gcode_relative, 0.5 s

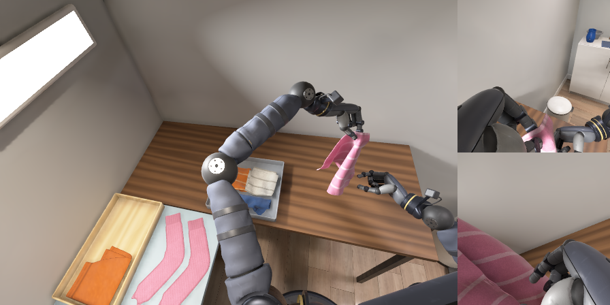R 546 -69 204, 10 96 -26, 99 -11 -2, 17, tips 15 24 124, 15 69 125, 7 43 74, -10 40 66, -22 39 59. L 573 6 414, -39 -47 -79, -68 73 -9, 0, tips 13 -44 122, 17 -53 124, 6 -45 63, -10 -43 56, -22 -42 51. Base. Camera 54 213 972, 58 24 -78, 21 -97 -14

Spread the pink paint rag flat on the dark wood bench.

T1 G91 G1 X1.1 Y2.6 Z-5.1 A1.9 B-0.3 C15.5 S16.8
T2 G91 G1 X-8.0 Y4.9 Z1.6 A0.3 B-0.4 C-10.1 S0.0
